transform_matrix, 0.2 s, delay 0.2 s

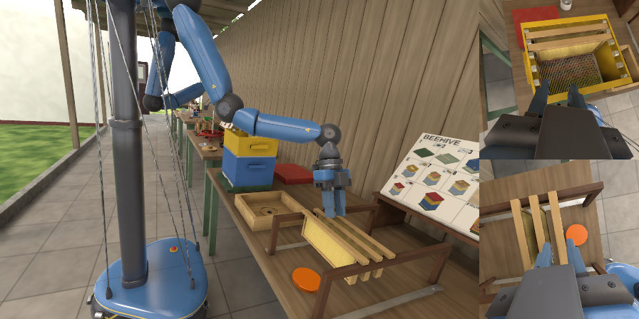R 466 -614 923, -1 -41 -91, -100 1 0, 28. L 411 210 1079, 60 -25 -76, -39 -92 0, 36. Base. Camera -13 -1039 1227, 36 89 -29, 93 -35 9
right matrix: -0.013 -1.000 -0.006 0.466 -0.913 0.015 -0.408 -0.614 0.408 0.000 -0.913 0.923; gripper: 0.028
left matrix: 0.703 -0.387 0.596 0.411 -0.298 -0.922 -0.246 0.210 0.645 -0.005 -0.764 1.079; gripper: 0.036
base: 0.000 0.000 0.000

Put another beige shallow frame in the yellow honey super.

right matrix: -0.013 -1.000 -0.006 0.465 -0.913 0.015 -0.407 -0.614 0.407 0.000 -0.913 0.886; gripper: 0.034
left matrix: 0.703 -0.387 0.597 0.411 -0.298 -0.922 -0.246 0.210 0.645 -0.005 -0.764 1.079
